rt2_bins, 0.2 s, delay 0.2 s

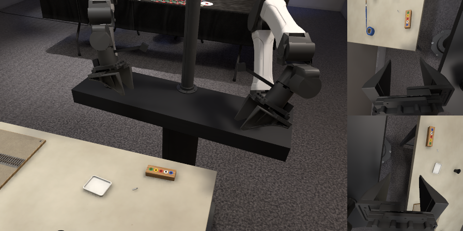R 234 -123 182, 21 30 -93, 96 12 25, 75. L 275 265 199, 43 -35 -83, -89 -33 -32, 75. Camera 917 296 679, -75 -27 -61, -37 93 3

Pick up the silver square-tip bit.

0 128 128 128 128 128 128 0 138 117 127 142 125 99 27
